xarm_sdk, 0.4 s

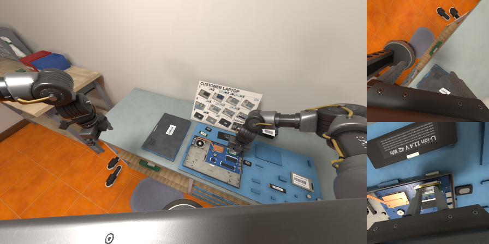R 442 -334 876, 1 0 -100, -43 -90 0, 30. L 440 339 1090, 0 0 -100, 100 0 0, 110. Base. Camera 126 -10 1583, 62 -3 -78, -5 -100 0
right.set_servo_cartesian([441.6, -334.3, 875.8, -179.8, -0.2, -25.4])
right.set_gripper_position(234)
left.set_servo_cartesian([440.0, 338.7, 1090.1, 179.9, -0.1, 90.0])
left.set_gripper_position(850)
base.move(0.0, 0.0, 0.0)

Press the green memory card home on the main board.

right.set_servo_cartesian([441.9, -334.2, 866.4, -179.9, -0.2, -25.3])
